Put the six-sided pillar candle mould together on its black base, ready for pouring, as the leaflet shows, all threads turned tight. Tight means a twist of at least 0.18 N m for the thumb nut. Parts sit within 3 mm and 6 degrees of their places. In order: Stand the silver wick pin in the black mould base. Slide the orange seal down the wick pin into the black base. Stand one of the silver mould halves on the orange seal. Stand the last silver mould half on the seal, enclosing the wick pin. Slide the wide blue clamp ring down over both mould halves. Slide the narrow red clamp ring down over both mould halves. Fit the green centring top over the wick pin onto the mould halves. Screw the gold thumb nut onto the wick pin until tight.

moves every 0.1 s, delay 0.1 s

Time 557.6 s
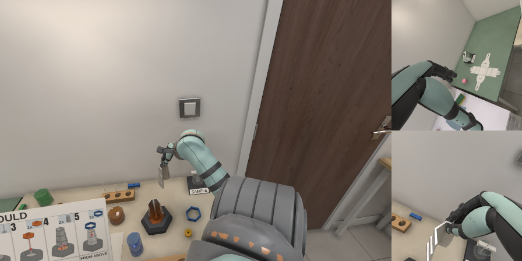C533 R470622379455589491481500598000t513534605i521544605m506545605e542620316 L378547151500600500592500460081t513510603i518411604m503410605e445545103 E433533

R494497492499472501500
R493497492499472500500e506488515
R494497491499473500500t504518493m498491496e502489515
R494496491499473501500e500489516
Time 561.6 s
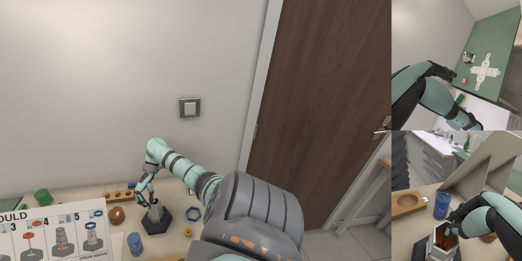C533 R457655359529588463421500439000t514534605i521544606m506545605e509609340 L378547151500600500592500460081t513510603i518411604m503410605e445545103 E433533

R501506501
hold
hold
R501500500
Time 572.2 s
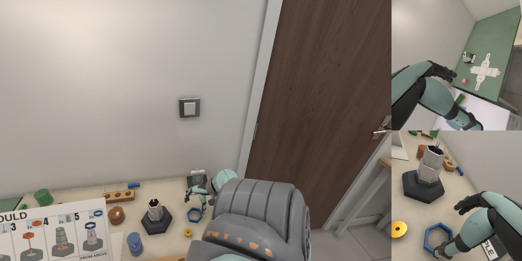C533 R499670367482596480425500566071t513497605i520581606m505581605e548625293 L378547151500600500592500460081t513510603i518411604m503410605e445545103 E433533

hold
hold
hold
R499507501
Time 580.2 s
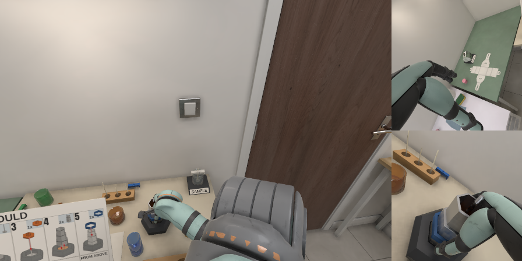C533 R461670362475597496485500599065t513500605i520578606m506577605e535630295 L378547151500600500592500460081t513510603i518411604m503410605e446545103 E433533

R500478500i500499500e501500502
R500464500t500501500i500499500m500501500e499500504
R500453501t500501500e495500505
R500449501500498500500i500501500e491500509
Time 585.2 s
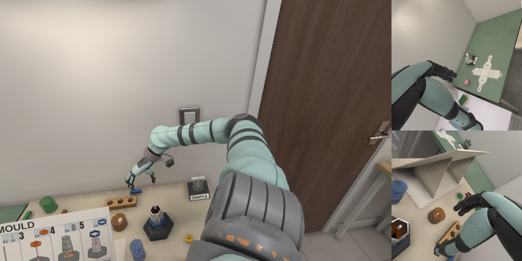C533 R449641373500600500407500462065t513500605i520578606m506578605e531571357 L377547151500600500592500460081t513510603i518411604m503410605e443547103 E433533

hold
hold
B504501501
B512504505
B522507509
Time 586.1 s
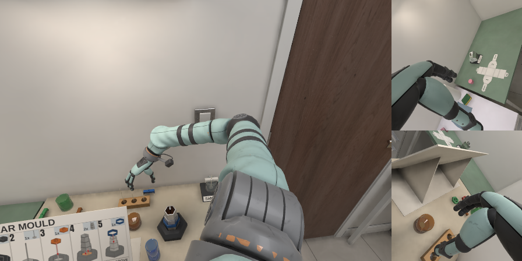C533 R447641373499600499407499462065t513500605i520578606m506578605e524572358 L376546151499600500592500460081t513510603i518411604m503410605e438546103 E433533

B559519524
B561520525
B561520525
B560519524
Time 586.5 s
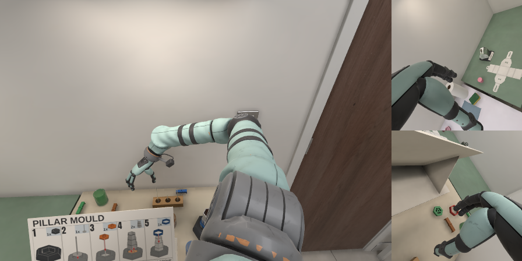C533 R449641373500600499407500462065t513500605i520578606m506578605e527571357 L377547151500600500592500460081t513510603i518411604m503410605e441547103 E433533

B557518523
B551517521
B544515518
B536512514
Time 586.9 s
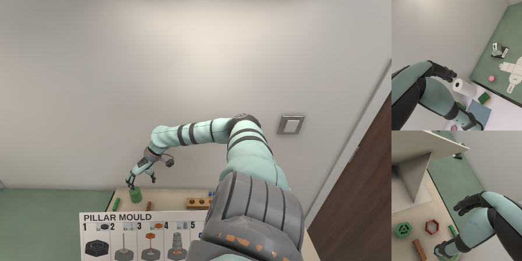C533 R450642372500600499407500462065t513500605i520578606m506578605e530571357 L378547151500600500592500460081t513510603i518411604m503410605e443547102 E433533

B527508510
B516505507
hold
hold
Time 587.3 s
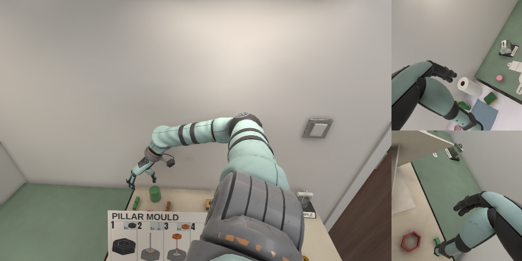C533 R450641372500600500407500462065t513500605i520578606m506578605e534571357 L378547151500600500592500460081t513510603i518411604m503410605e446547103 E433533

hold
hold
hold
hold
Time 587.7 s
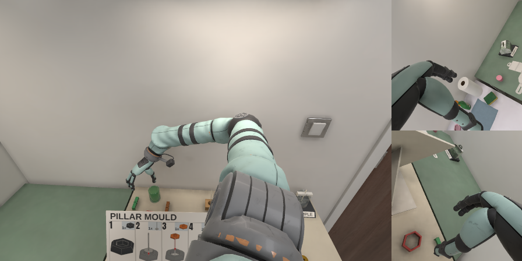C533 R448641373500600500407499462065t513500605i520578606m506578605e530571357 L377546151499600500592500460081t513510603i518411604m503410605e441547103 E433533

hold
hold
hold
hold
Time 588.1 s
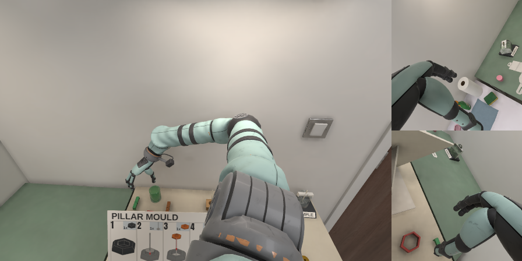C533 R449641373500600500407500462065t513500605i520578606m506578605e532571357 L377547151500600500592500460081t513510603i518411604m503410605e443547103 E433533

R501507499i500501500
R500517499t500505500i500499500m500498500
R499526500t500501500m500499500
R499534500t500505500i500498500m500497500
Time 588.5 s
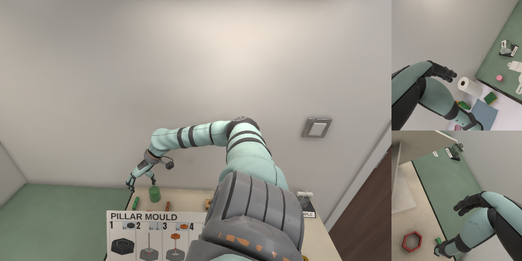C533 R448647373500600499407500462063t513502605i520578606m506577605e529577356 L377547151500600500592500460081t513510603i518411604m503410605e443547103 E433533

R499539499t500499500i500499500m499500500
R500540499
R500540499m500501500
R500540499
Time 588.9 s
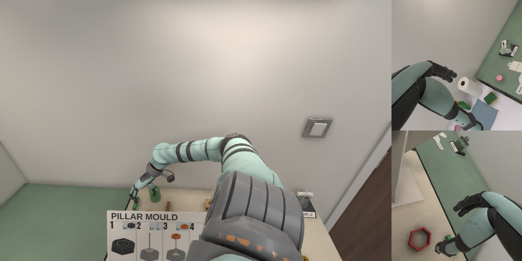C533 R448664372500600499407500462062t513502605i520577606m505577605e524590352 L377547151500600500592500460081t513510603i518411604m503410605e443547103 E433533

R499537499501499500500
R499533499
R499524499501500500500
R500515500
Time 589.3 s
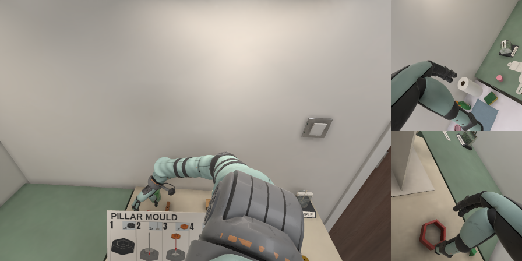C533 R448681372500600499408500461062t513502605i520577606m505577605e517600346 L377547151500600500592500460081t513510603i518411604m503410605e443547103 E433533

R501506500
hold
hold
hold
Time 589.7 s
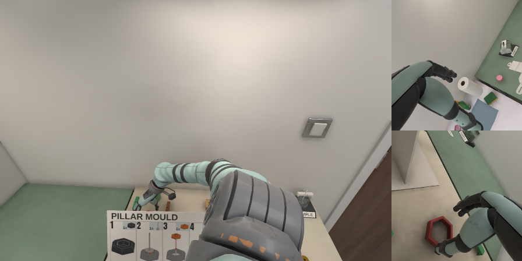C533 R448684372500600500408500462062t513502605i520577606m505577605e516601346 L377547151500600500592500460081t513510603i518411604m503410605e443547103 E433533

hold
hold
R499504501
R499510501
R500513500
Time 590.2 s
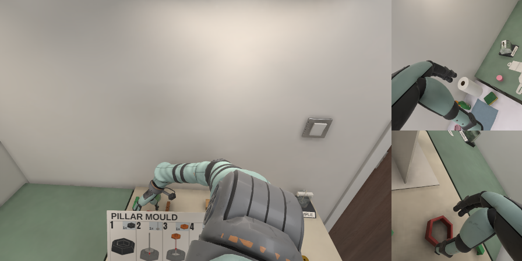C533 R447685372500600500408500462062t513502605i520577606m505577605e514603345 L377547151500600500592500460081t513510603i518411604m503410605e443547103 E433533

R500514500
R499513500
R500510500
R501505500
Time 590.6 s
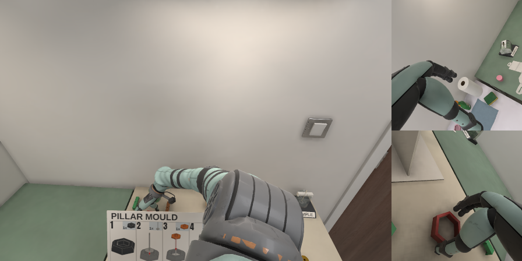C533 R447692372500600500408500462062t513502605i520577606m505577605e508606341 L377547151500600500592500460081t513510603i518411604m503410605e443547103 E433533

hold
hold
Rt500502500i500498500m500497500
Rt500504500i500496500m500495500
hold
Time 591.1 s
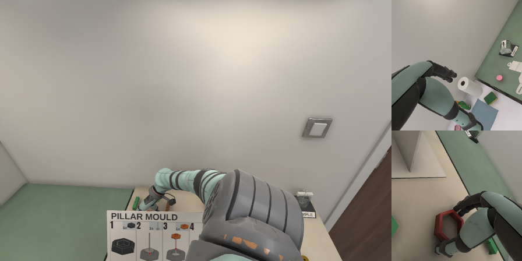C533 R447693372500600500408500462057t513504605i520575606m505574605e508607341 L377547151500600500592500460081t513510603i518411604m503410605e443547103 E433533

Rt500504500i500496500m500495500
Rt500504500i500496500m500495500
Ri500496500m500495500
Rt500504500i500496500m500495500
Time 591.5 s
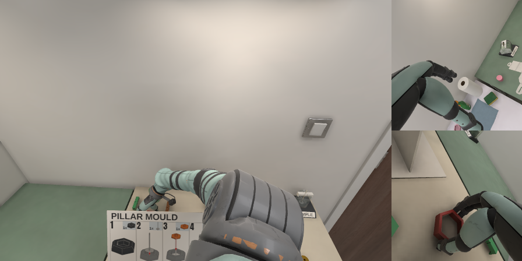C533 R447693372500600500408500462050t513507605i520570606m505569606e508607341 L377547151500600500592500460081t513510603i518411604m503410605e443547103 E433533

Rt499499500i500495500m500499500
hold
Rt500502500i500499500m500498500
Rt501510500i500498500m500495499
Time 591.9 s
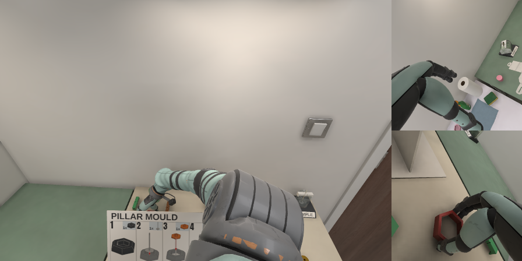C533 R447693372500600500408500462049t513506605i520568606m505568606e508607341 L377547151500600500592500460081t513510603i518411604m503410605e443547103 E433533

Rt501517498i499495499m500492498
Rt501518498i499493499m500492498
Rt501518498i499492499m500491498
Ri500491499m500490498
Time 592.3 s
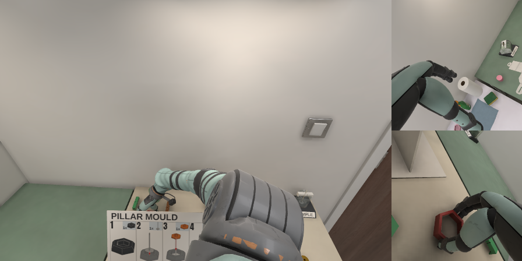C533 R447693372500600500408500462046t513509605i520568605m506567605e508606341 L377547151500600500592500460081t513510603i518411604m503410605e443547103 E433533

hold
hold
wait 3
R501498500
hold
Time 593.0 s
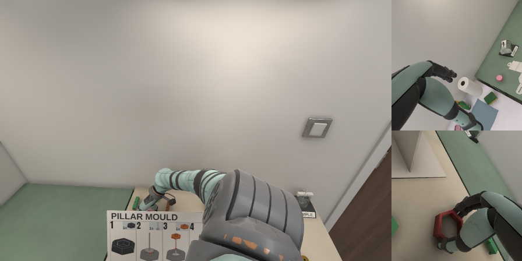C533 R447693372500600500408500462046t513509605i520567605m506567605e508606341 L377547151500600500592500460081t513510603i518411604m503410605e443547103 E433533

hold
hold
R500488500
R500477500e520485513
R501465500
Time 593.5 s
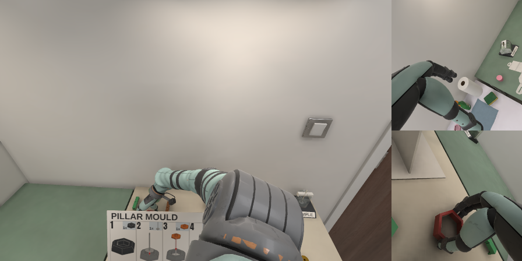C533 R447689372500600500408500462046t513509605i520567605m506567605e513603344 L377547151500600500592500460081t513510603i518411604m503410605e443547103 E433533

R503455499
R509451498
R517453498
R529461497
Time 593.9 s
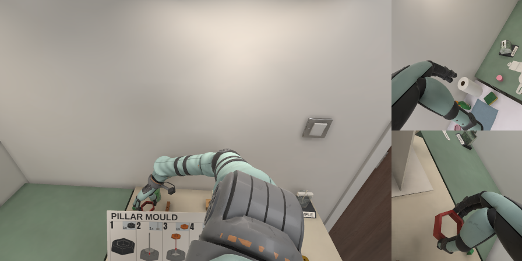C533 R451668372500600501408500462046t513509605i520567605m506567605e527590351 L377547151500600500592500460081t513510603i518411604m503410605e443547103 E433533

R540470496
R547480495
R550487495499499500500e537472496
R551489495
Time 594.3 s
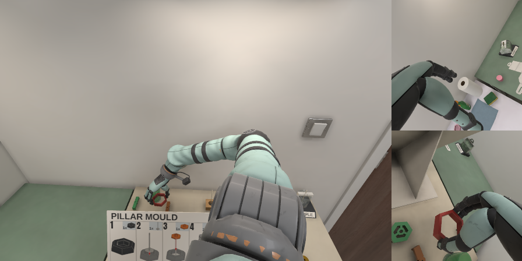C533 R467660370500600500408500462046t513509605i520567605m506567605e544576351 L377547151500600500592500460081t513510603i518411604m503410605e443547103 E433533

R551490495500499500500t502518498i499492499m499491498
R551490495500499500500
R551491494e535485482
R551492493499499500500e537494476
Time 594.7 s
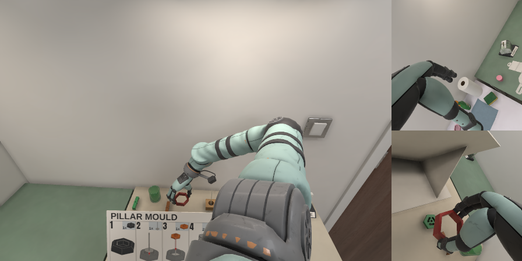C533 R492655366500600500408500461046t514508605i520567605m505567605e559567345 L377547151500600500592500460081t513510603i518411604m503410605e443547103 E433533

R552492493e539501470
R552492493500499500500e539505465
R552494491e537512460
R551495490e532514459
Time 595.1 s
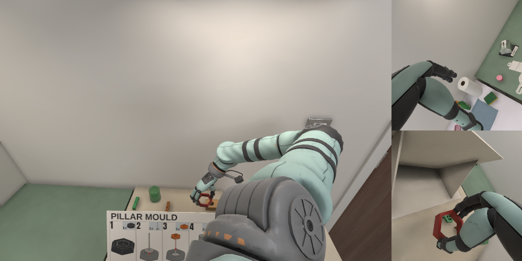C533 R511652363499600500409499459046t514508605i520567605m505567605e575569330 L377547151500600500592500460081t513510603i518411604m503410605e442547103 E433533

R551496490500499499500e528515456
R551496489e522518457
R551497488e518517457
R551498487e513517459
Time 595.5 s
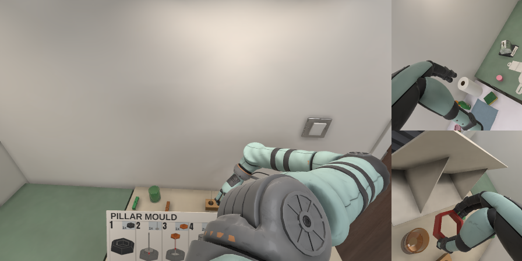C533 R533651358499600500409499458046t514508605i520567605m505567605e585576312 L377547151500600500592500460081t513510603i518411604m503410605e442547103 E433533

R551498487500499500500e509517462
R551498487e505516465
R549499487e501517471
R543502489t500518497e498517478
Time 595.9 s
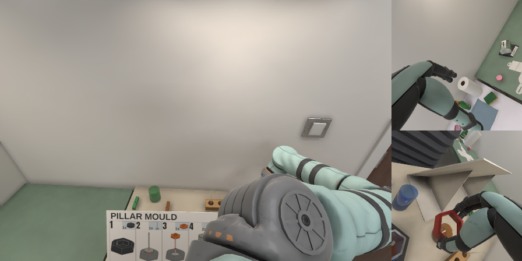C533 R558650351499600500410499457046t514508605i520567605m505567605e587583297 L377547151500600500592500460081t513510603i518411604m503410605e442547104 E433533

R535507491e495518485
R521513494e494516492
R508515497e494512498
R502510499
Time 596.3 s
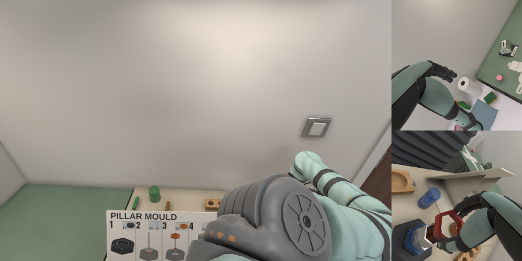C533 R568654348499600500410499457046t514509604i520567605m505567605e585590293 L377547151500600500592500460081t513510603i518411604m503410605e442546104 E433533

R500503500500499499500
hold
hold
hold
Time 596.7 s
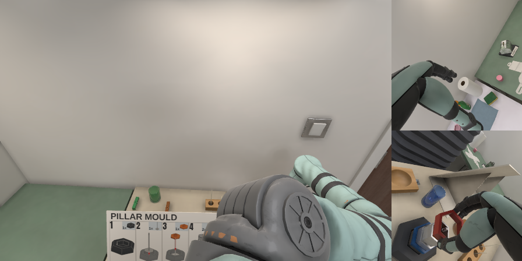C533 R568656348499600500410500456046t514509604i520567605m505567605e585590293 L377547151500600500592500460081t513510603i518411604m503410605e442547104 E433533

hold
R499499501
hold
R498499501
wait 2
Rt499517498
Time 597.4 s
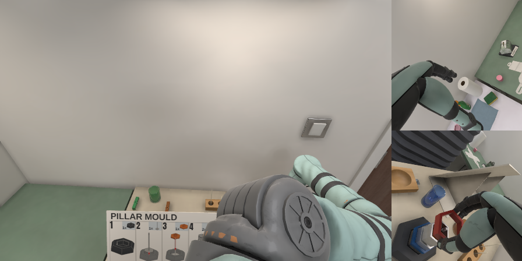C533 R568656348500600500410500457046t514509604i520567605m505567605e585590293 L377547151500600500592500460081t513510603i518411604m503410605e442547103 E433533

R499502501
R498508501500499500500
R497512501
R497511501500499500500
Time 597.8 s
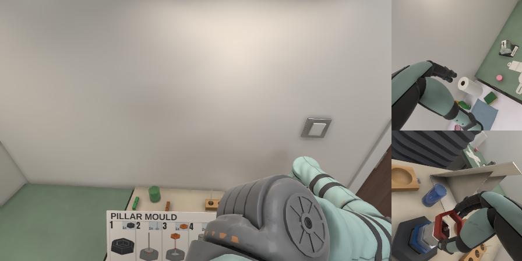C533 R568659348499600500410499456046t512509604i520567605m505567605e583593294 L377547151500600500592500460081t513510603i518411604m503410605e442547104 E433533

R498509501
R499507500
R499507500
R499508500
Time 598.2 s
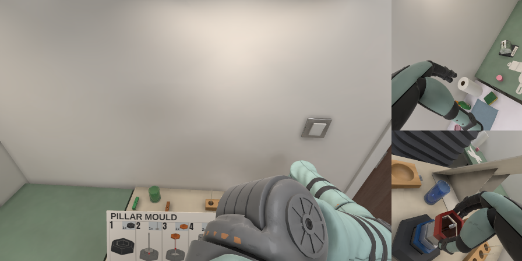C533 R567664348499600500411499455046t512509604i520567605m505567605e582595295 L377547151500600500592500460081t513510603i518411604m503410605e442547103 E433533

R499510500t502518498
R499513501
R499513501500499499500
R499512500
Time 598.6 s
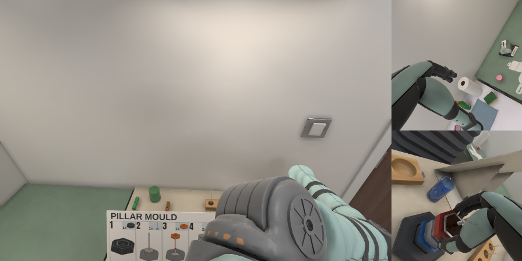C533 R567669348500600500411500455046t513508604i520567605m505567605e579598296 L377547151500600500592500460081t513510603i518411604m503410605e442547104 E433533

R499509500
hold
hold
Rt500513499i499494500m500493499
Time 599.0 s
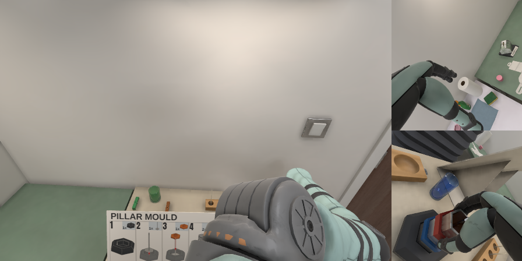C533 R567672348500600500411500454046t513508604i520567605m505567605e578600297 L377547151500600500592500460081t513510603i518411604m503410605e442547104 E433533

R500499501500501500500t500504500i500498500m500498500
Rt500499500i500501500m500501500
R499499501500500500500t500499500i500501500m500501500
Rt500498500i500502500m500502500
Rt500498500i500502500m500502500
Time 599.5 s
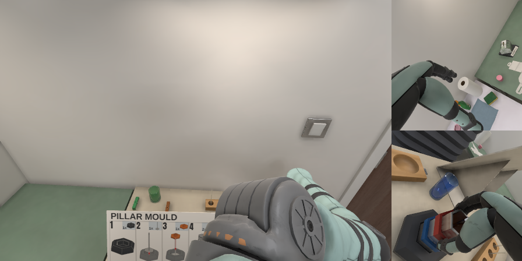C533 R567672348500600500411500455051t513506604i520569605m505569605e578600297 L377547151500600500592500460081t513510603i518411604m503410605e442547103 E433533

Rt500495500i500506500m500507500
R499497500t500496500m500506500
R499489500t500498500
R499478500
R500466500t500501500
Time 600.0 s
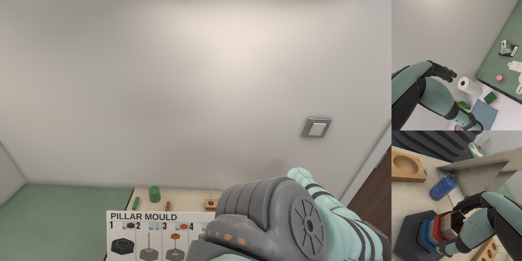C533 R567669348500600500411500455060t513502604i520575605m505575605e580597295 L377547151500600500592500460081t513510603i518411604m503410605e442547103 E433533

R498457501t500503500i500498500m500498500
R487458504500497501500t500504500e512479499
R474466506499494501500t500509500i500496500m500495499e504491505
R462480509499492500500t500503500i500499500m500499500e495505512
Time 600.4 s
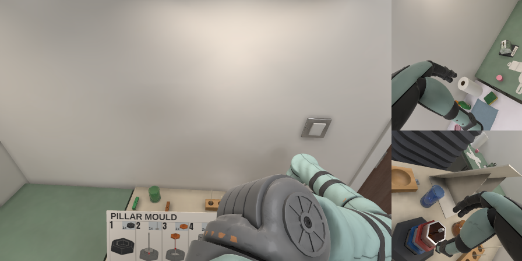C533 R564652349500600501412500452055t513505604i520573605m505574605e585589295 L377547151500600500592500460081t513510603i518411604m503410605e442547104 E433533

R453493512500490500500t499500500
R449499513500490500500
R449499512500490501500t500498500
R450499510500489501500
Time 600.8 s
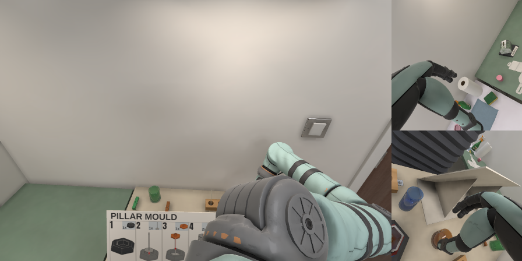C533 R541649355500600500421500438053t513507605i520572605m505573605e581592305 L377547151500600500592500460081t513510603i518411604m503410605e442546103 E433533

R449500509500489500500t500499500e480510530
R449500508500489500500e479507532
R449500508500490501500
R449500506500490501500
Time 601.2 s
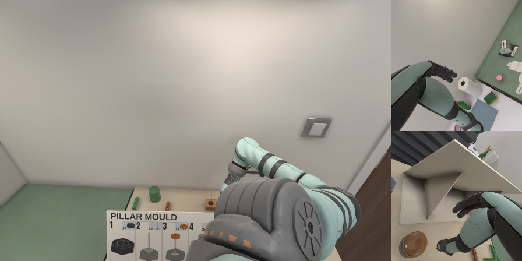C533 R521649358500600500431500427054t513506605i520572605m505573605e571595319 L377547151500600500592500460081t513510603i518411604m503410605e442547103 E433533

R449500505500490500500
R449501504500489500500
R449502503500489501500e463511524
R449502502500490501500e460512521
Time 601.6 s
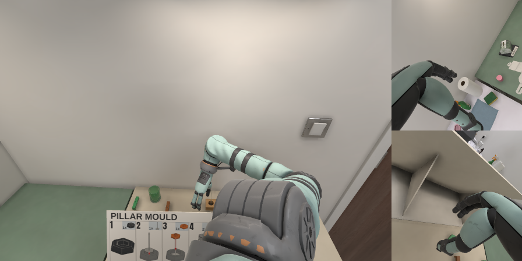C533 R499650360500600500444500417054t513506605i520572605m505573605e557599332 L377547151500600500592500460081t513510603i518411604m503410605e443546103 E433533

R450502501500490501500
R451503500500490501500
R455504500501491500500
R468508501501494500500
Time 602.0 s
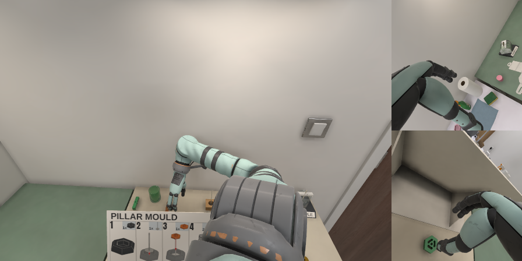C533 R477652361500600499458500409054t513506605i520572605m505573605e538602341 L377547151500600500592500460081t513510603i518411604m503410605e443547103 E433533

R483511500500496501500
R493507499500498501500
hold
hold
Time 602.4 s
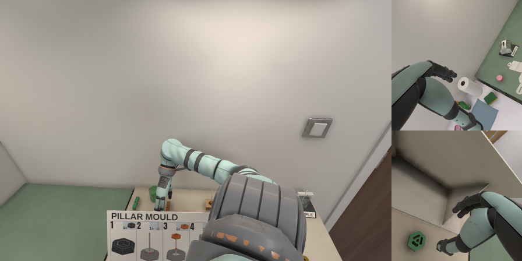C533 R470656361500600500463500407054t513506605i520572605m505573605e533604341 L377547151500600500592500460081t513510603i518411604m503410605e443547103 E433533

hold
hold
hold
R501499500
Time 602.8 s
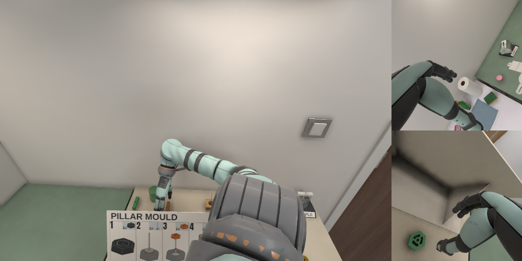C533 R470656361500600500463500407054t513506605i520572605m505573605e533604341 L377547151500600500592500460081t513510603i518411604m503410605e443547103 E433533

hold
hold
hold
Re502495503
Re505483511
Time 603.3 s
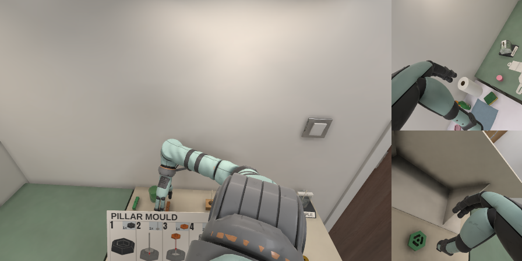C533 R470656361500600500463500407054t513506605i520572605m505573605e533603341 L377547151500600500592500460081t513510603i518411604m503410605e443547103 E433533

Re507473517
Re505470518
Re502469518
Re499469516
